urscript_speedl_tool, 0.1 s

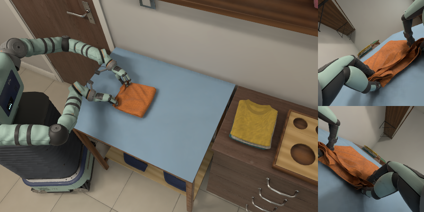R -341 1107 762, 47 88 4, 84 -43 -34, 8, tips 13 26 105, 18 46 107, 4 49 106. L -288 1107 882, 29 88 -38, -81 44 40, 8, tips 14 -25 105, 19 -45 106, 3 -48 107. Base. Camera 1125, -8 83 55, 100 10 0

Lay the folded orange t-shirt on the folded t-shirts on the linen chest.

speedl(in_tool([0.000, 0.000, 0.000, 0.00, 0.00, 0.00]), a=5) # right
rq_move(255) # right
set_thumb([0.000, 0.000, 0.000]) # right
set_index([-0.008, 0.044, 0.012]) # right
set_middle([0.000, -0.018, -0.007]) # right
speedl(in_tool([0.000, 0.000, 0.000, 0.00, 0.00, 0.00]), a=5) # left
rq_move(255) # left
set_thumb([0.000, 0.000, 0.000]) # left
set_index([0.000, 0.000, 0.000]) # left
set_middle([0.000, 0.018, -0.006]) # left
set_base([0.000, 0.000, 0.00])
